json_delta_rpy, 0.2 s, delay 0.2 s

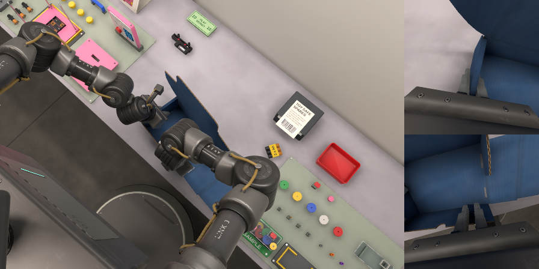R 365 -26 57, 7 4 -100, -21 -98 -5, 14. L 475 131 25, 43 -10 -89, -23 -97 0, 9. Base. Camera 244 -231 1222, 20 17 -97, 62 -79 -1

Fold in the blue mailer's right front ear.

{"right": {"position": {"x": 4.1, "y": -7.6, "z": 32.0}, "rotation": {"roll": -0.3, "pitch": -0.3, "yaw": -0.2}, "grip": 0.13}, "left": {"grip": 0.04}, "base": {"forward": 0.0, "left": 0.0, "turn_left": 0.1}}
